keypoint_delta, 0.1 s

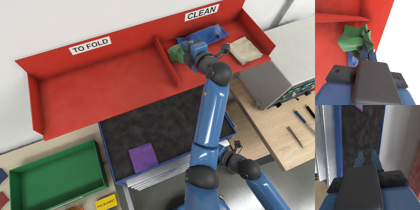R 175 851 217, -65 53 55, -40 -85 34, 24. L 92 543 516, -35 37 86, -14 -93 35, 6. Base. Camera 991, -2 90 44, 100 2 0

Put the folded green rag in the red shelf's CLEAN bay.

R500500500 L495504506501504498499495501 B500500500
